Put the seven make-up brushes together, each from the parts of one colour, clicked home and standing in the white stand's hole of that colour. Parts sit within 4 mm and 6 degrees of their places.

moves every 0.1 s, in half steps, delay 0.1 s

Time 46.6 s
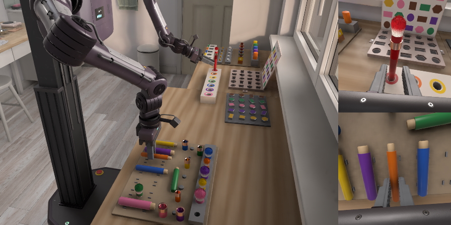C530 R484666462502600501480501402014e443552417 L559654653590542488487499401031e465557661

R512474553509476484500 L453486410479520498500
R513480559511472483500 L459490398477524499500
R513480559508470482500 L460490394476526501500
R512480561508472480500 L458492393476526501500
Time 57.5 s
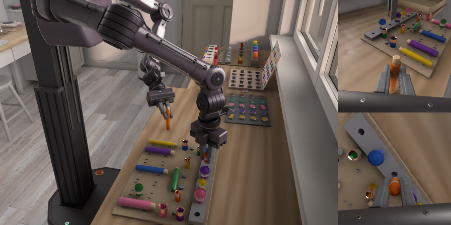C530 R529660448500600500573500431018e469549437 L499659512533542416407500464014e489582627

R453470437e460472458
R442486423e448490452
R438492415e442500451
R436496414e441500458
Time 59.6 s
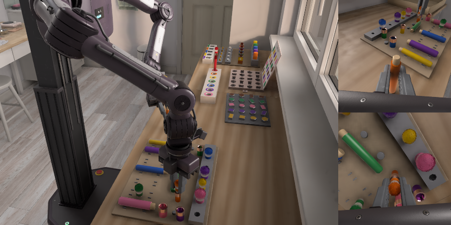C530 R506662415500600500573500431018e445548417 L499659511533543416407500464014e489582628

R497522503
R494526501
R494530501
R492532500
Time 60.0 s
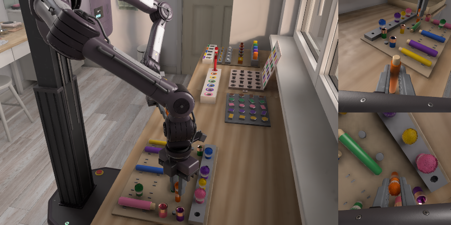C530 R506664415501600499572499431018e446549418 L498658512533542416407500464014e489582627

R492532500
hold
hold
R492512500
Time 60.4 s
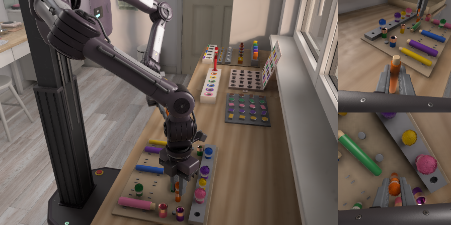C530 R506664415501600499572499431018e447550418 L499659512533542416407500464014e489582627

R494494499
R494478499
R493460506e497474495
R492444528e494468493
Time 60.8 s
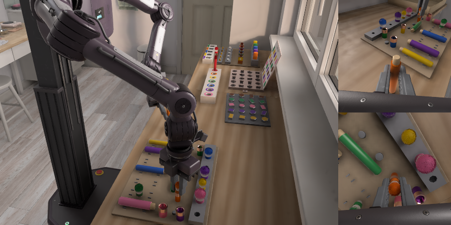C530 R506663415500600500573500431018e445549417 L499659511533543416407500464014e489582628

R493440551e490478492
R494454575e498482498
R492468594
R491474607
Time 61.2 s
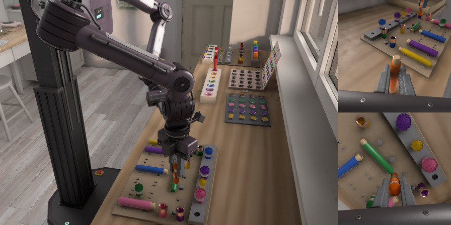C530 R505651425500600500573500431018e442542416 L499659512533542416407500464014e489582628

R490476611
R489478609
R489478609
R489476609e542494523
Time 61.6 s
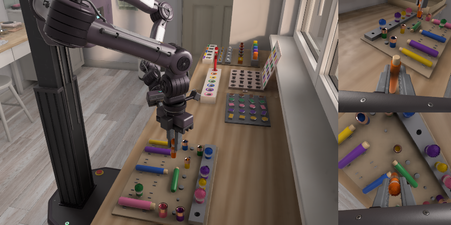C530 R503646448500600499573500431018e446542417 L499659512533543416407500463014e489582627

R489476609e551492534
R491478608e553494535
R489478609
R489476609
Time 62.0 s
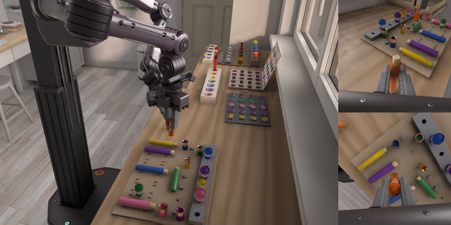C530 R501641472500600499573500431018e456540424 L499659512533542416407500463014e489582627

R489476609
R489478609502500500500e557494563
R489480605e557474573
R490486592e548480569
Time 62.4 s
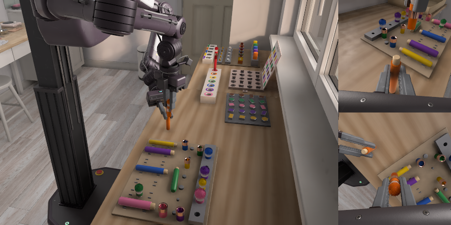C530 R499636497500600500573500431018e469540436 L499659512533542416407500463014e489582627

R492496575e535500558
R494504546 Le502502500
R498506521
R499506504
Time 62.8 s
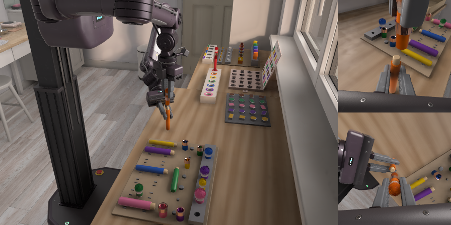C530 R498635513500600500573500431018e477538449 L499659512533542416407500464014e489582628

R496506499
hold
hold
R498498500
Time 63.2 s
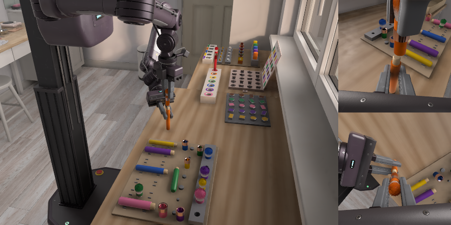C530 R498636514500600500573500431018e477538450 L499659512533542416407500464014e489582627

R500500500502500498500
R500504502
R498508500502500498500
R498512500502500498500
R498516500
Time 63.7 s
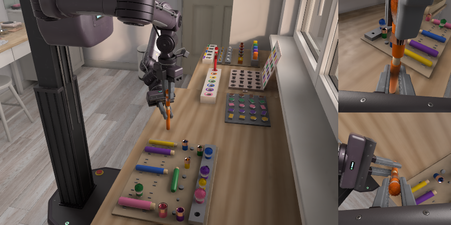C530 R498637515501600501573500431018e477539449 L499659512533542416407500464014e489582627

R498514500
R498510498
R498506498
hold
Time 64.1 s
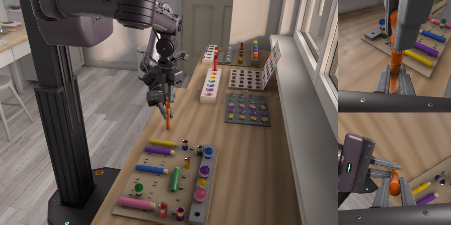C530 R498641515502600502573500431018e477541449 L499659512533542416407500463014e489582627

hold
hold
R498504498
R498510498
R498518498
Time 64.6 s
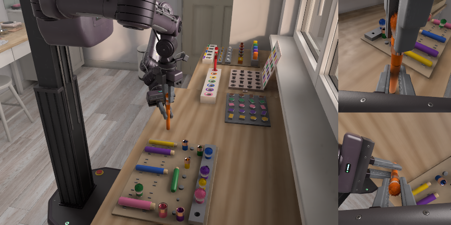C530 R498641515502600502573500431018e477541449 L499659512533543416407500464014e489582627

R497526497
R497530495
R496530493
hold
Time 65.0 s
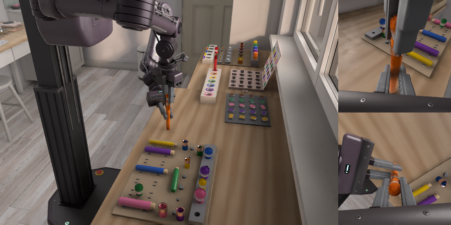C530 R498642515503600502573500431018e477542449 L499659512533542416407500463014e489582627

R497524495
R495514495
R495502497
R495494497
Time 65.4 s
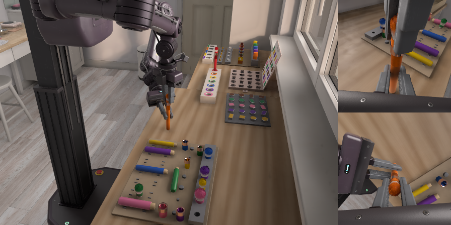C530 R498642515502600502573500431018e477542449 L499659512533543416407500463014e489582627

R496488499
hold
hold
R498494500
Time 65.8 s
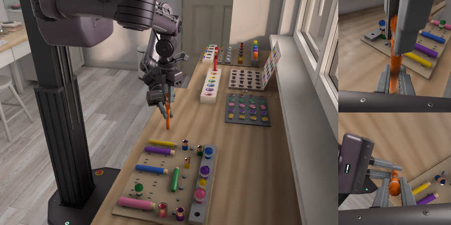C530 R498641514502600501572499431018e477542449 L499658512533542415407499464014e489582627

hold
R498500498500500500500
hold
hold
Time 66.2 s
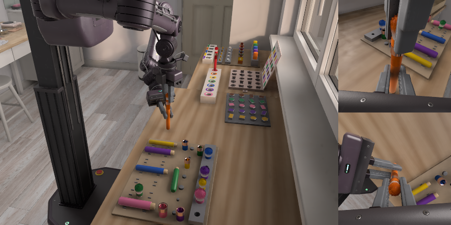C530 R498641514502600501572499431018e477542449 L499658512533542415407499464014e489582627

hold
R498498500500500500500
hold
hold
R498498498
R498498498500500500515
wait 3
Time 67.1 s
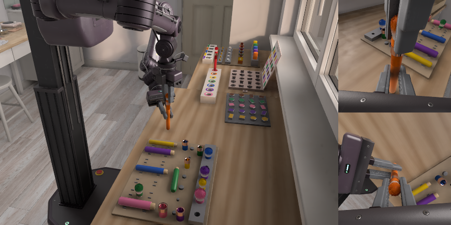C530 R498641514503600502572499431018e477542449 L499658512533542416407500464014e489582627

hold
hold
hold
R498488500
R498470498
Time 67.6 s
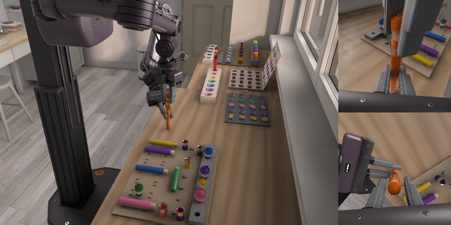C530 R498641514502600501572499431033e477542449 L499659512533542416407500463014e489582627

R497452497
R494436493500504502500e491460488
R493440487500512502500e489450488 L502496508500498500500
R491458479500520500500e484450483 L511494520500494500500
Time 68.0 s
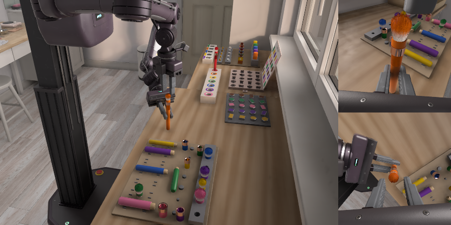C530 R498629513502600502571500429033e476536447 L499659512533542416407500463014e489582627

R488480474502528500500e482462482 L522490542500490500500
R487492470500532502497e483480477 L534482568500488498500
R488500466500534502500e482496473 L539472582500486498500
R488508466500534502500 L542464587500482500500
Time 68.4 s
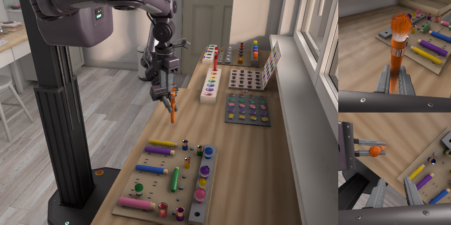C530 R496625507502600502554501416033e472528443 L505656524540542419410500456014e487578634

R488520466500534500500 L544462587500482500500
R486536466500534500500 L543464585500484500500
R486550466500536502500 L542472587500482500500
R488560464500536502500 L545482590500482500500
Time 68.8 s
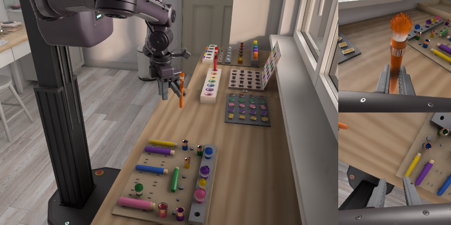C530 R494631500501600502529501404030e468531437 L515648543550543425417500445014e480567648

R488564464498534500500 L547490592500482500500e469464534
R488566466498534500500 L548496594502480500500e473468526
R488564466500534502500 L546498594502480500500e473472525
R486564466500534502500 L544500595502482502500
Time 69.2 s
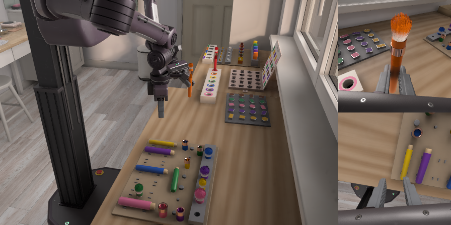C530 R491646492500600501502501400030e466540433 L525646564560543433426500433014e472559657

R487562470500532500500 L544500595500482500500
R490560474498526500500e485546489 L546498594500482500500
R494548481498518500500e489542494 L546498594502480500500
R496532491e496524499 L548496594500480500500
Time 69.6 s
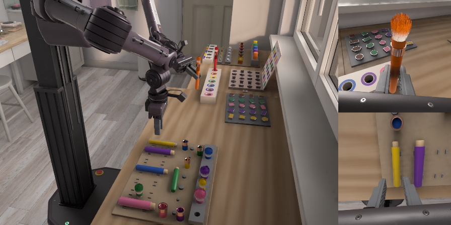C530 R489660486499600500480500402030e462550430 L536646586569544442436500423014e465554661

R497516497 L546498594500482500500
R498506498 L544498597500482498500
L544498595500480498500
L544496595500480498500
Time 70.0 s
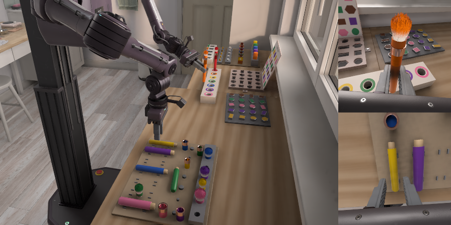C530 R489663485499600500478500402030e462553430 L546646607577543453448499415014e462551663

R498498498502502500500 L544498595502482500500
L543498593502482500500
R498498498500500500500 L542498589500482498500
L537500582500482498500
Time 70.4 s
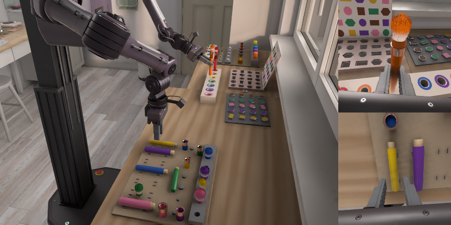C530 R489663485499600500478500403030e461553429 L557646629583543464460500408014e461551663

L528502561500486498500
L516504537500492498500
L506502517
R498500498
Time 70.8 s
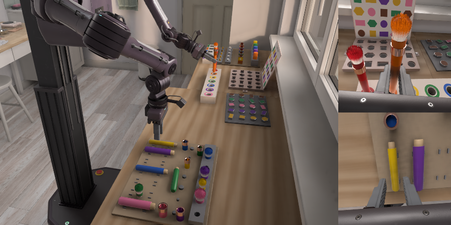C530 R489663486499600500478500402030e461553430 L562647641586542470468500405014e463553662

hold
L498498498
hold
R498504500 L498502498
R498512500500500498500 L498506498e515504493
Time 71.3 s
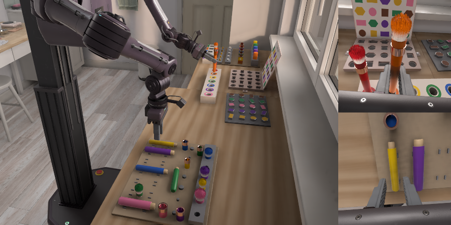C530 R489663486499600500478500402030e461553430 L563647641586542471468500405014e463554662

R500522498 L498514498
R500530498 L500520498
R498528498 L498526500
R496522499 L498528498
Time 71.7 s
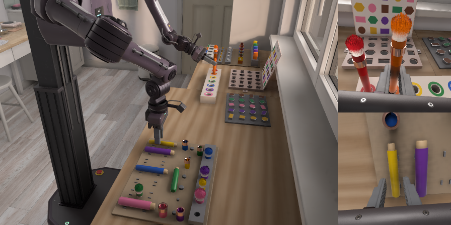C530 R489669486500600500478500402030e462556431 L563652641586542471468500405014e466556660

R498512500 L498524498
Re496512499 L498516498
L498508498
R497500497
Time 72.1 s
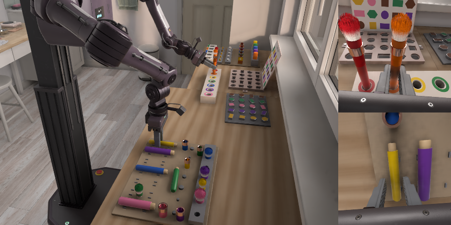C530 R489671486500600500478500402030e462559431 L563657641586542471468500405014e469560658

hold
R500500498500500498470 L498498498502500500515
hold
hold
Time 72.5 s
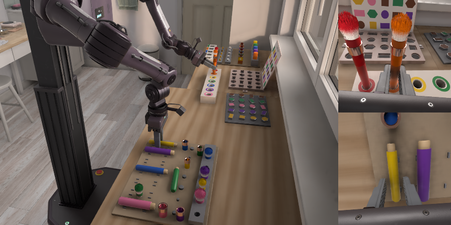C530 R489671486501600500478500402030e461559431 L563657641586542471468500405014e469561658

hold
hold
hold
R498498500
